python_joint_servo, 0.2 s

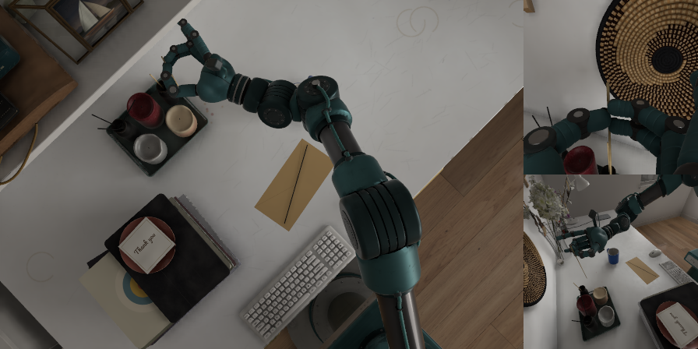R joints 25 50 82 -56 -24 59, 854 -107 316, 91 41 -3, 41 -91 -5, 0, tips 0 -10 129, 35 83 143, 12 5 131, -12 5 131, -35 91 139. Camera 500 -31 1341, 5 -5 -100, -70 -71 0
arm.servo_j([0.439, 0.873, 1.425, -0.983, -0.417, 1.038])
arm.gripper.move(0.000)
arm.move_thumb(0.000, -0.010, 0.129)
arm.move_index(0.035, 0.083, 0.143)
arm.move_middle(0.012, 0.005, 0.131)
arm.move_ring(-0.012, 0.005, 0.131)
arm.move_little(-0.035, 0.091, 0.139)

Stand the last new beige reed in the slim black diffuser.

arm.servo_j([0.429, 0.878, 1.423, -0.981, -0.428, 1.040])
arm.move_thumb(0.000, -0.006, 0.127)
arm.move_middle(0.012, 0.002, 0.129)
arm.move_ring(-0.012, 0.001, 0.129)
